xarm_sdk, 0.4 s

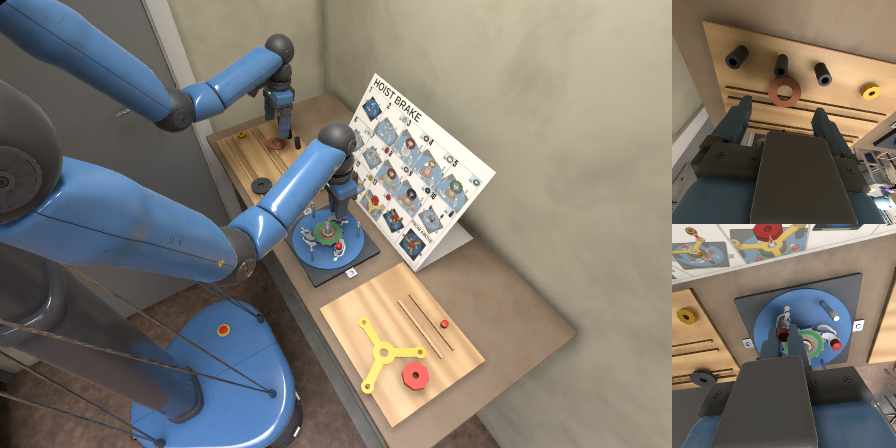R 501 -28 74, 0 0 -100, 0 -100 0, 15. L 508 344 85, -19 0 -98, 1 -100 0, 87. Base. Camera 210 -524 790, 30 52 -80, 86 -51 -1
right.set_servo_cartesian([501.4, -27.6, 74.4, 179.9, 0.0, 0.0])
right.set_gripper_position(133)
left.set_servo_cartesian([508.1, 343.6, 85.4, -179.7, 11.0, 0.4])
left.set_gripper_position(788)
base.move(0.0, 0.0, 0.0)

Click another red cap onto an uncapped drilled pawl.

right.set_servo_cartesian([501.5, -27.4, 71.3, 179.9, 0.0, 0.0])
right.set_gripper_position(63)
left.set_servo_cartesian([508.0, 343.8, 85.4, -179.8, 11.0, 0.4])
